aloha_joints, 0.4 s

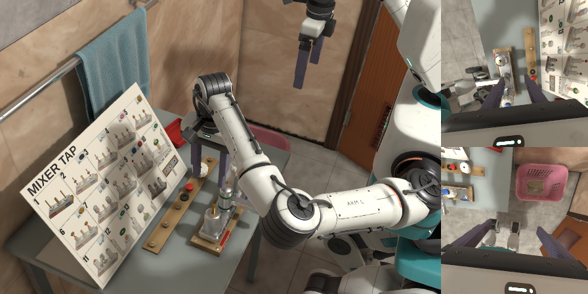R joints 127 25 -91 92 125 -103 71, 389 -86 269, 0 0 -100, 0 -100 0, 128. L joints 110 52 -91 90 102 -104 -48, 484 301 161, 1 0 -100, 100 4 1, 55. Torso joints 198. Camera 167 950 942, 30 -66 -69, -89 -45 4
[1.915, 0.901, -1.592, 1.568, 1.784, -1.811, -0.838, 0.43, 2.225, 0.439, -1.581, 1.608, 2.184, -1.801, 1.240, 1.00, 0.198]

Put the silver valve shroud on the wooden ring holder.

[1.899, 1.102, -1.590, 1.714, 1.759, -1.821, -0.896, 0.43, 2.225, 0.438, -1.582, 1.607, 2.184, -1.802, 1.239, 1.00, 0.197]
